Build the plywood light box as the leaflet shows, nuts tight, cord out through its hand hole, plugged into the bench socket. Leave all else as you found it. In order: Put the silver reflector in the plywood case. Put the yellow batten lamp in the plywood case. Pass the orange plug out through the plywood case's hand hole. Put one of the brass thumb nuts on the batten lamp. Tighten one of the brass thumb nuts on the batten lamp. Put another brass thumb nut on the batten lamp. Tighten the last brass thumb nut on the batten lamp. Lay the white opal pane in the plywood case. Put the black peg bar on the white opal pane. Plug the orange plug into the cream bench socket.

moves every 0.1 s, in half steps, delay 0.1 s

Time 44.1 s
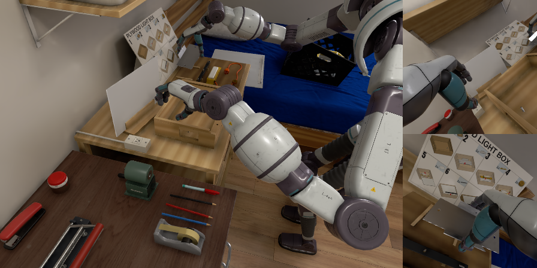C542 R490669601499600499403499525103t521495654i533622655m509616655e625646608 L479645438461587530569550448055t521480653i530404654m506404654e598650338

hold
R502496496
R510484476499500502500
R519468454498500504500
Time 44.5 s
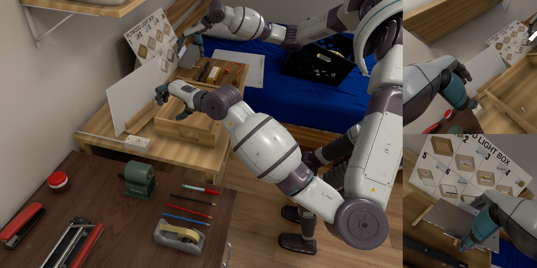C542 R491668599498600499403499525103t521495654i533622655m509616655e626647608 L479645438461587530569550448055t521480653i530404654m506404654e598650338

R524460440497502505500
R524458440495502504500
R522462439
R520466438496500503500
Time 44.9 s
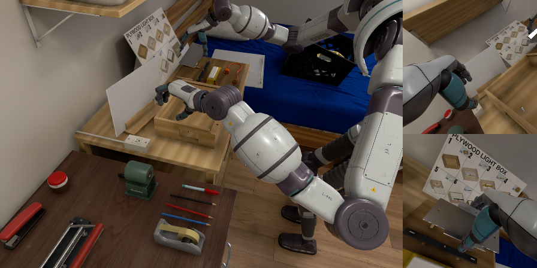C542 R496660586495600497404496527103t521495654i533622655m509616655e627649607 L479645438461587531569550448055t521480653i530404654m506404654e598650338

R519472433496502503500
R515476427
R509482417497500501500
R504492408498500499500
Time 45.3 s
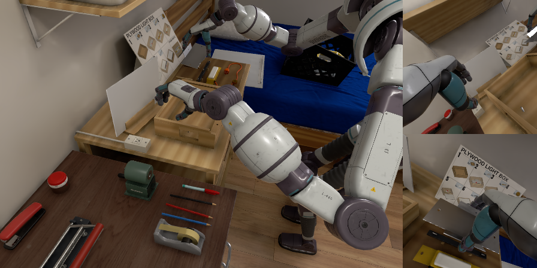C542 R498654570492600495404494528103t521495654i533622655m509616655e625652602 L479645438461587530569550448055t521480653i530404654m506404654e598650338

R505498403e468516466
R503498403e465514464
R503500403500500500500e463518458
R503500403e463518454
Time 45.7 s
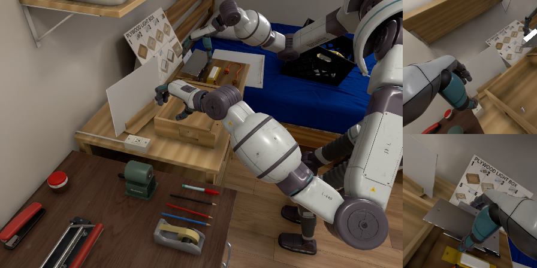C542 R499654549493600495404495528103t521495654i533622655m509616655e617656594 L479645438461587530569550447055t521480653i530404654m506404654e598650338

R503498403500502500500e460516450
R503498403
R503502403
R503498403
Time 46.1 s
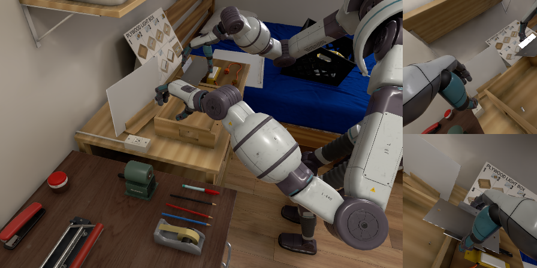C542 R500654529493600495404494529103t521495654i533622655m509616655e609659583 L479645438461587530569550448055t521480653i530404654m506404654e598650338

R503498403
R503500403e460508441
R503500403500502500500e461504440
R503500403e463504436
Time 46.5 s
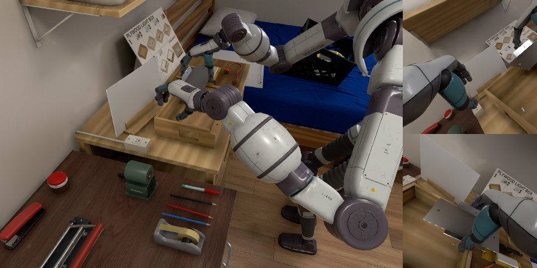C542 R500654508493600495405494530103t521495654i533622655m509616655e601661570 L479645438461587530569550448055t521480653i530404654m506404654e598650338

R503498403e458490451
R504502405e448468482
R500512426499500497500e454460501
R500528448e470470507
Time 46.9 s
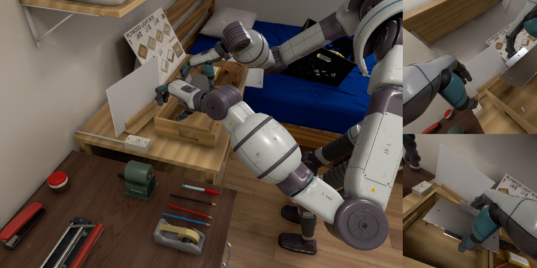C542 R501655488493600496405495530103t521495654i533622655m509616655e591656564 L479645438461587530569550448055t521480653i530404654m506404654e598650338

R498542472497500496500e487480516
R498552490496500494500e504498513
R498556499496500494500e515510506
R500560500496500494500e520518501
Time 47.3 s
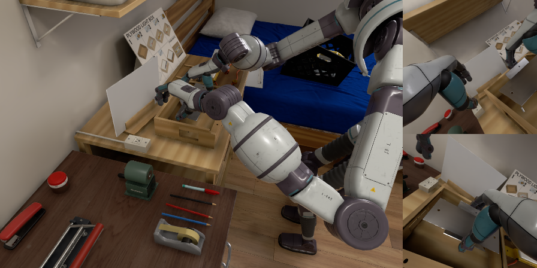C542 R500666484497600494405499530103t521495654i533622655m509616655e591655566 L479645438461587530569550448055t521480653i530404654m506404654e598650338

R499562502496500494500e521518499
R499558502496500494500e519518498
R499536502
hold
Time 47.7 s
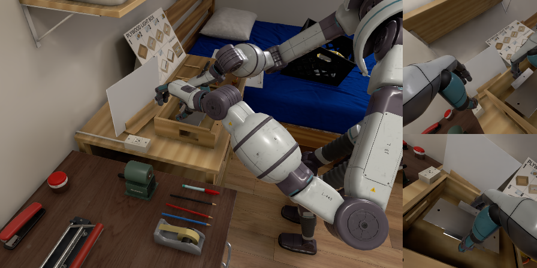C542 R500677485501600492405504531103t521495654i533622655m509616655e594658566 L479645438461587530569550448055t521480653i530404654m506404654e598650338

hold
hold
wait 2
R502504501
R504508502
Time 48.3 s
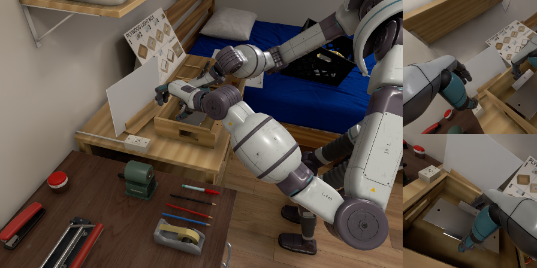C542 R500678485501600492405503531103t521495654i533622655m509616655e595659566 L479645438461587530569550448055t521480653i530404654m506404654e598650338

R504506502
hold
hold
hold
hold
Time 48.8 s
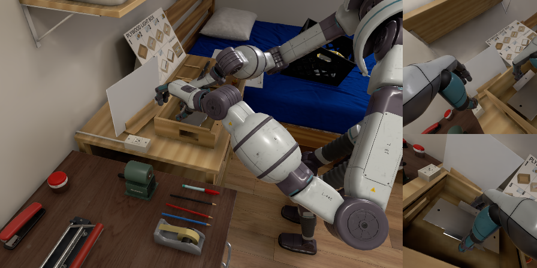C542 R501679485501600492405503531103t521495654i533622655m509616655e595659566 L479645438461587530569550448055t521480653i530404654m506404654e598650338

hold
R500498500
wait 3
R501502498
R501504498
R501508498502502501500
R500510500
R500512500500500500500
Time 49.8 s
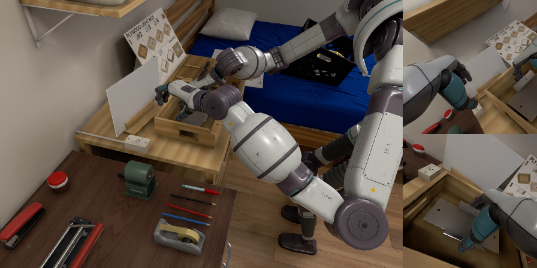C542 R501680485501600493405503531103t521495654i533622655m509616655e596660566 L479645438461587530569550448055t521480653i530404654m506404654e598650338

R502510501
R502506501t502518502i500489502m499493500
hold
R500500500
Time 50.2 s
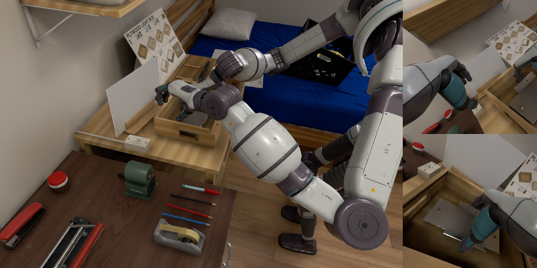C542 R501682485501600493405503531103t521495654i534622655m508616655e597660566 L479645438461587530569550448055t521480653i530404654m506404654e598650338

hold
R500500500
R500506500
R500512500498500499500
R499514502497500496500
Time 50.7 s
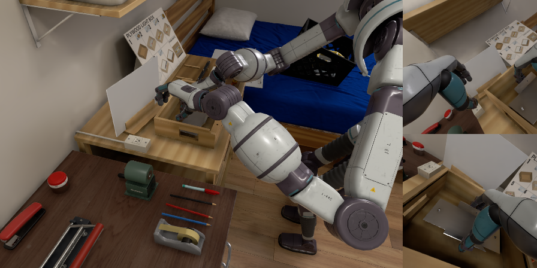C542 R501683485501600492405503531103t521495654i534622655m508616655e597661566 L479645438461587530569550448055t521480653i530404654m506404654e598650338

R499512502t501514502i499492502m500495500
R500508500t500505501i500497501m500498500
Rt500499500i500501500m500501500
hold
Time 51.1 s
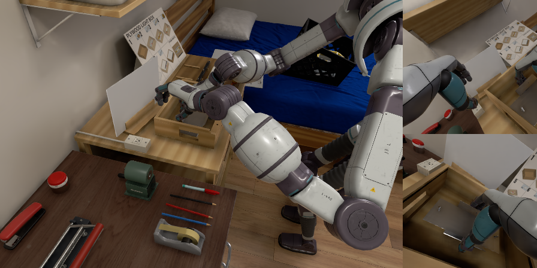C542 R501685485502600491405505531107t521493653i534624655m508617655e598661566 L479645438461587530569550448055t521480653i530404654m506404654e598650338

Rm500501500
Rt500500501i500501500m500501500
Rt500498500i500502500m500503500
Rt500494498m500510499
Rt501494498i499502500m500513499
Ri499503499m501509500
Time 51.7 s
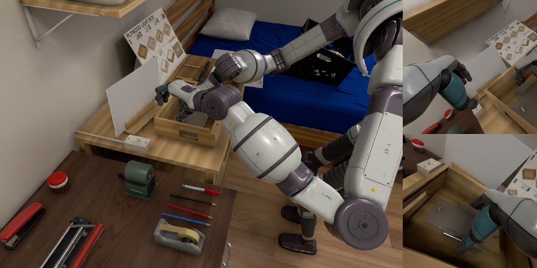C542 R501685485502600492405505531115t521490653i534627654m508624655e598661566 L479645438461587530569550448055t521480653i530404654m506404654e598650338

Ri499504499
Rt500499500i500502499
hold
hold
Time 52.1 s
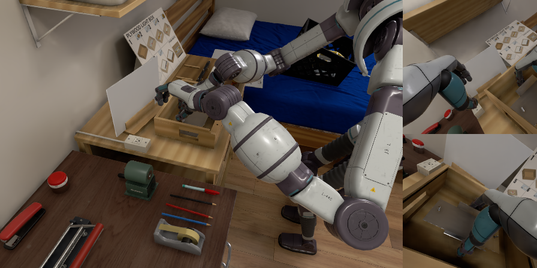C542 R501685485502600492405505531119t521486652i533629654m509630655e598661566 L479645438461587530569550448055t521480653i530404654m506404654e598650338

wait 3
Ri501503499
Ri501504499
hold
Ri500502499
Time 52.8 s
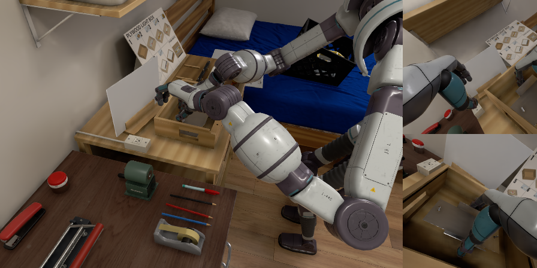C542 R501685485502600492405505531119t521486652i534630653m509630655e598661566 L479645438461587530569550448055t521480653i530404654m506404654e598650338

Ri500499500
hold
hold
R500496500
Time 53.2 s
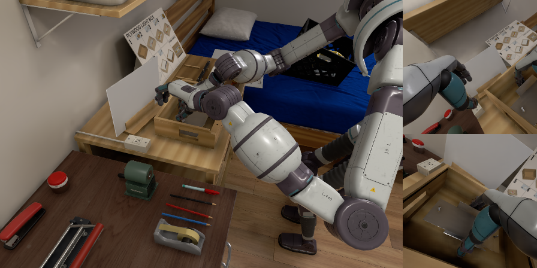C542 R501685485502600492405505531119t521486652i534630653m509630655e598661566 L479645438461587530569550448055t521480653i530404654m506404654e598650338

R500478500501500503500
R498458499503500504500e483484503
R501440498503500504500e476478503
R503430499503500504500e474478502
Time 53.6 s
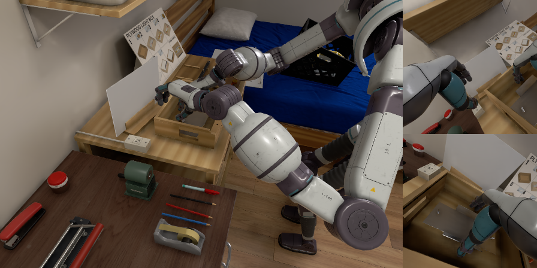C542 R501677485500600493405502531119t521486652i534630653m509630655e595658566 L479645438461587530569550448055t521480653i530404654m506404654e598650338

R505424503502500505500e476478503
R508426511502500505500e480478508
R518442534e499482529
R532462561
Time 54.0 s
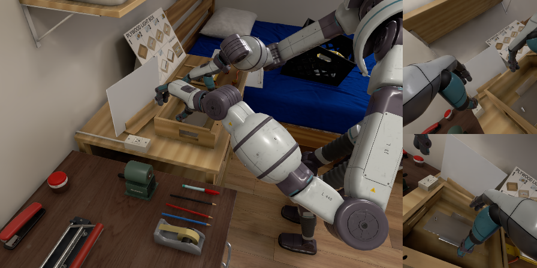C542 R503662488496600494405498531119t521486652i534630653m509630655e592654569 L479645438461587531569550448055t521480653i530404654m506404654e598650337

R538474580
R541478586
R543480587e548490572
R539482581e546486568
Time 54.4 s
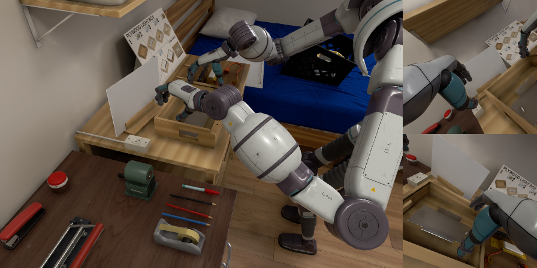C542 R512657506496600494405498531119t521486652i534630653m509630655e602653584 L479645438461587531569550448055t521480653i530404654m506404654e598650338

R524490550e530490542
hold
hold
hold
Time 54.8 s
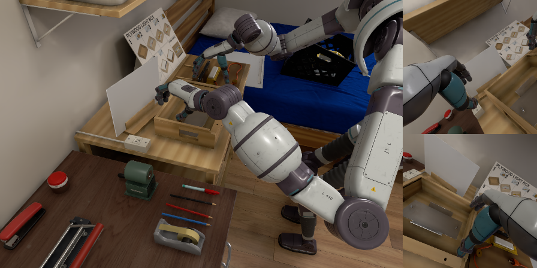C542 R515655512496600494405499531119t521486652i534630653m509630655e606652589 L479645438461587530569550448055t521480653i530404654m506404654e598650338

R500500500
hold
R501500503
R501500503
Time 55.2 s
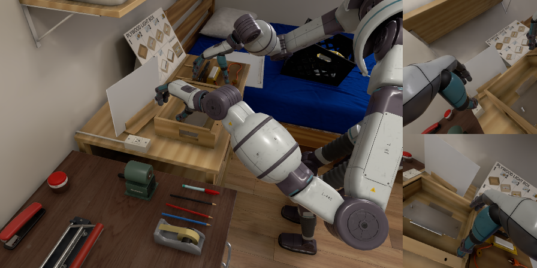C542 R515655512497600494405499531119t521486652i534630653m509630655e606652589 L479645438461587530569550448055t521480653i530404654m506404654e598650338

hold
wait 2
Ri498500500m499492500
Ri494500500m498463493
Ri491500500m498434468
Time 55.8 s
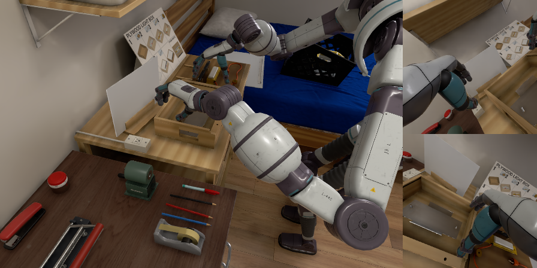C542 R515655512497600494405499531119t521486652i533630653m509626655e606652589 L479645438461587530569550448055t521480653i530404654m506404654e598650338

Ri491499500m500437446
Ri493499500m501462451
Ri497499500m501488469
Ri498500500
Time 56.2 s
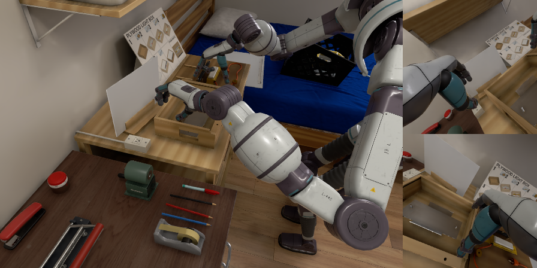C542 R515655512497600494405499531086t521486652i523629653m508556602e606652589 L479645438461587530569550448055t521480653i530404654m506404654e598650338

Rm500499494
R502500505t500502501i499498501 L503502508
R511498535495500502500t500505502i500494502 L517504542499496493500
R520496566488500505500t500508502i500491502 L530508583500492487500
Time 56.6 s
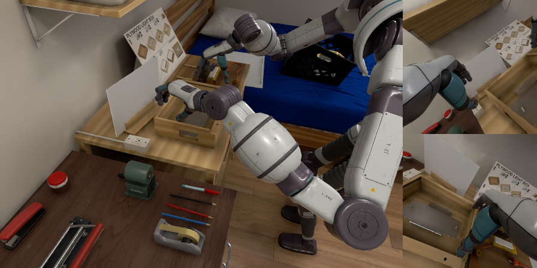C542 R515655513497600494405499531084t522487652i521628653m508554593e608652591 L479645439461587530570549448055t521480653i530404654m506404654e597652340

R525496583486498506500t500510501i500490501 L538508605498492486500
R526496585486498506500t500511500i500490500e591488569 L541508609497492485500
R525496583486498506500t500510499i500491499e593480568 L538508605497492483500
R524496580486500506500t500509499i500490499e593478564 L537510602499492484500
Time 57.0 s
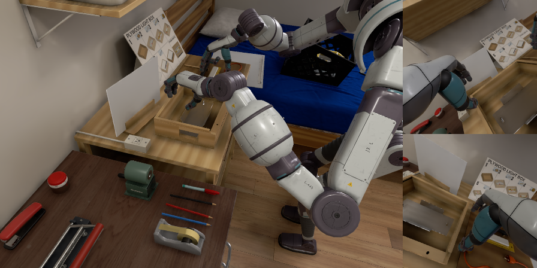C542 R520654530492598484405498530064t522500654i522614655m508554593e627650605 L488647461470591527578540452055t521480653i530404654m506404654e589663358

R524496580486500506500t500509500i500490500 L537512602498492486500
R526496581484498505500t500510500i500490500 L539510603498492486500
R527496583484498505500t500511500i500489500 L538508605499492484500
R525496583486498506500t500511500i500489500 L538510605497492483500
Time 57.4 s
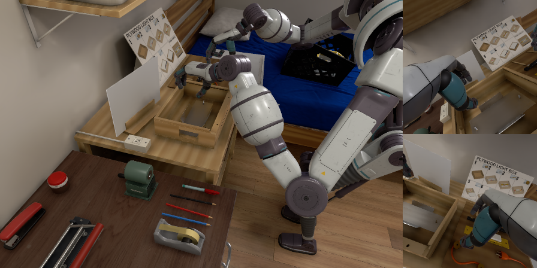C542 R526653546489596473404497529047t522511653i522602655m508554593e647644617 L496649483478594525585531457055t521480653i530404654m506404654e581671380

R524496580486498506500t499511500i500489500 L537510602497492483500
R524498580486500506500t500510500i501489500 L537510602498492486500
R525498583486500506500t500509500i501489500 L537510604498492486500
R526498581486498506500t500509500i500495500e585436537 L536510606498492486500
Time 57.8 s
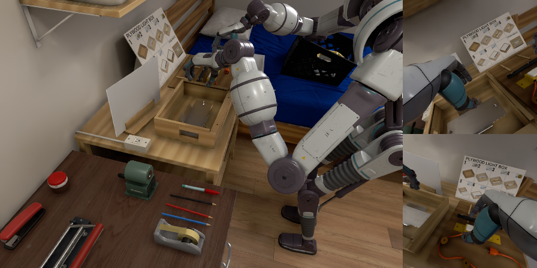C542 R530652561486593465404496529029t521522653i522590655m508554593e662637623 L504651502487596523590521461055t521480653i530404654m506404654e577675397

R526496581486498506500t500509500i500496500 L533510607498492486500
R526496581484500505500t500502499i500496499m500500499 L530510608497494487500e461480577
R525498583484500505500t500499500i500499500m500501500 L528510609497494492500e428454544
R524496580486498506500t500501500i500499500 L522510606496494494500e415440535
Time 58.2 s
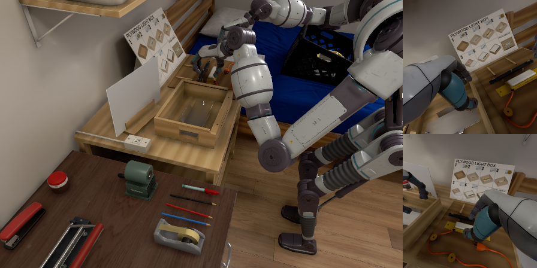C542 R537651580482587454404495529016t521531653i523582654m508554592e683619632 L513654528496598521594511466055t521480653i530404654m506404654e567671421

R523498577486498506500t500501500 L521512608499496493500e419436544
R524498580486500506500t501510498i501491498m500500498 L520510609500496491500e427436555
R523504577486500506500t500501500i500499500m500500501 L521512608500494491500e457454575
R520508566487498504500t500502500i500498500m500499500 L520510605499494493500e490476594
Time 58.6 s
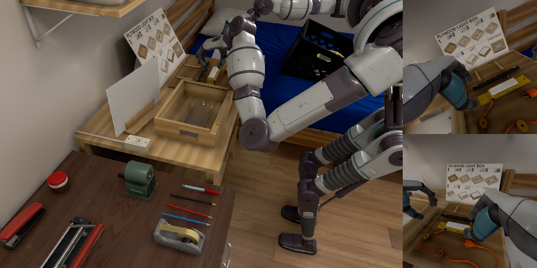C542 R542651596479581445404494528011t522535652i523579654m508555592e693606634 L518656551500598519595505471055t521480653i530404654m506404654e553659434

R517518547489498503500t500507499i501494499m500500498 L520516600499496493500e510488595
R510524528t500498501i500502501m500500501 L517526590499496493500e514494582
R504528513497502501500t500498501m500500501 L511542562
R500530504m500500502 L505558534501500498500
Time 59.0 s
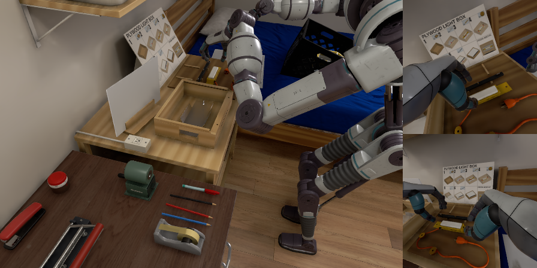C542 R545654605477577440404493528009t522537652i524578654m508554592e696610633 L522661572505598517597499474055t521480653i530404654m506404654e556658451

R499534497500500500500i499503500 L503572513
R499536493 L501574503502500501500
R499538493 L499550497e512514481
R499540493 L499518497
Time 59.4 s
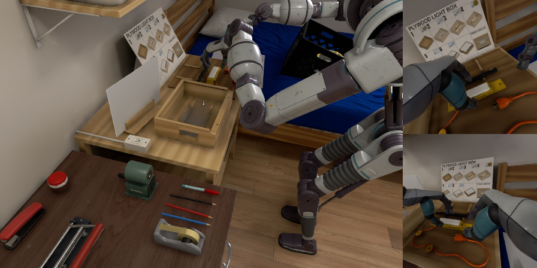C542 R544662605477576439404493528014t522534653i523582655m509554593e696615631 L523675574506598517597499474055t521480653i530404654m506404654e560662449

R499540493
R499542493
R498540495
R499540493 L500500500
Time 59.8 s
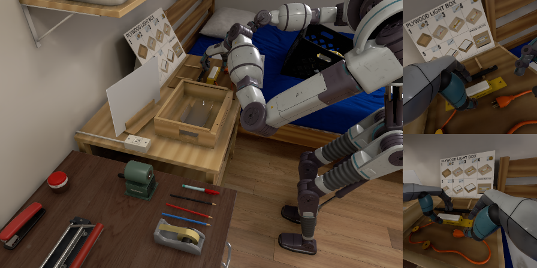C542 R544670603477576439404493528014t522534653i523582655m509554593e695621628 L523676574505598518597499474055t521480653i530404654m506404654e560662449

R499540493
R499538493
R500524496
R499508497
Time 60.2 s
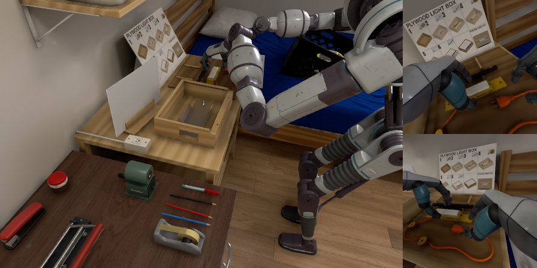C542 R544678602477576439404493528014t522534653i523582655m509554593e695626626 L523676574505598518597499474055t521480653i530404654m506404654e560662449

hold
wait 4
R498500499
hold
hold
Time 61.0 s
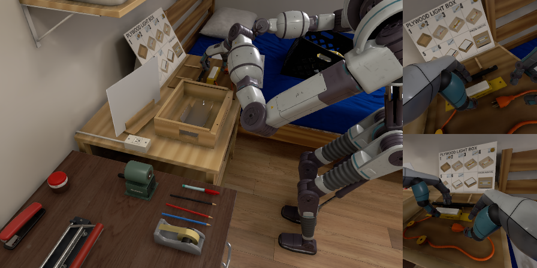C542 R544679601477576440404493528014t522534653i523582655m509554593e694626626 L523676574505598518597499474055t521480653i530404654m506404654e560662449

hold
R496512487 L499524502
R490524475 L500544500
R490530472 L509538496
R489526477 L516510495499500502500
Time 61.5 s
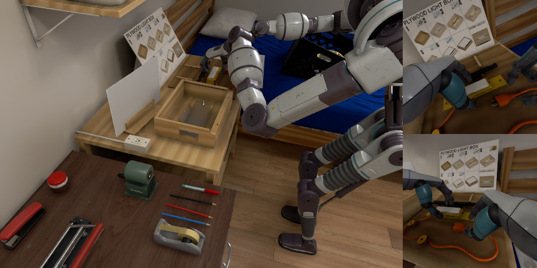C542 R542682598477576440404493528014t522534653i523582655m509554593e693630625 L523682574505598517597499474055t521480653i530404654m506404654e562664447

R493524478 L513502497m500501500
R496520482 L502506501
R496512491 L497516501
Rt499500500 L499524502m500502500
